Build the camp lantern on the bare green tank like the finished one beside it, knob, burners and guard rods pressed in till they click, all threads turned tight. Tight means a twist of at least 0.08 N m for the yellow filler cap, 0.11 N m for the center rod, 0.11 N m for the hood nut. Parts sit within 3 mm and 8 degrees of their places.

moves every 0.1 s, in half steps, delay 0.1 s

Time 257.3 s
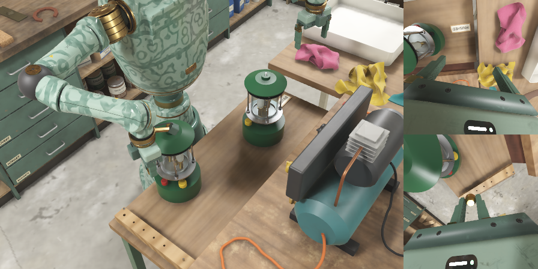C547 R450735442500600499551499414024e381672465 L582728575500600500586500551110e569665646

R570432575501518502500
R582458586501520502500e569462478
R587476592502520499500
R588484594502520499500
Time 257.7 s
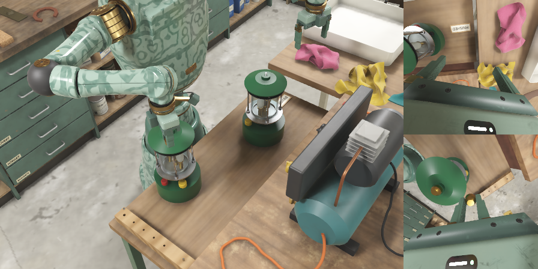C547 R465723457499600499540499408024e391666462 L582728576500600500586500551110e569665646

R587488595502520499500
R587488595502520499500
R590488595502520499500
R591488597502518499500
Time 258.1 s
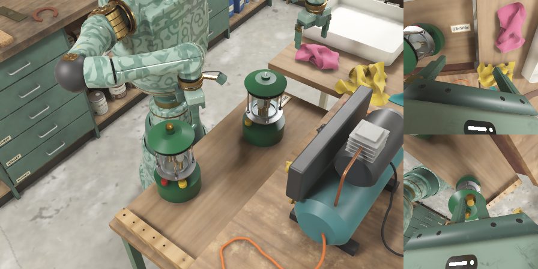C547 R483720477499600499526499404024e411660458 L582728575500600500586500551110e569665646

R590490595502518499500
R590490595502520499500
R590488595502520499500
R590488595502520499500
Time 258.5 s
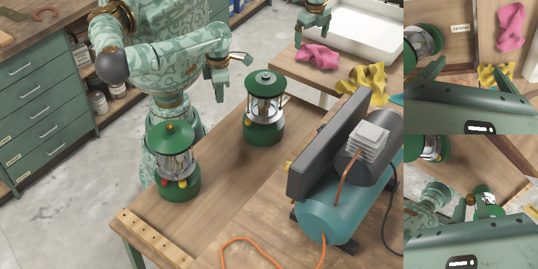C547 R501718496499600499513500401024e436658461 L582728575500600500586500551110e569665646

R588488596502520499500
R588488596502518499500
R590488595500518497500
R590488595500520497500
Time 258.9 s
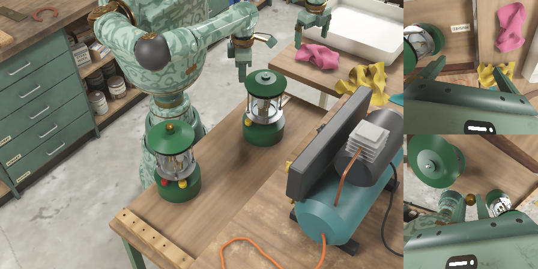C547 R520715516499600500499500400024e459657472 L582728576500600500586500551110e569665646

R584492592502520499500
R572502578502516499500
R556514561502512499500
R531526534
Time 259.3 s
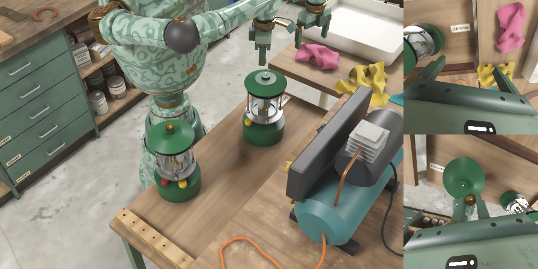C547 R536715533499600500486500401024e477657489 L582728576500600500586500551110e569665646

R511530512
R501520502
hold
hold
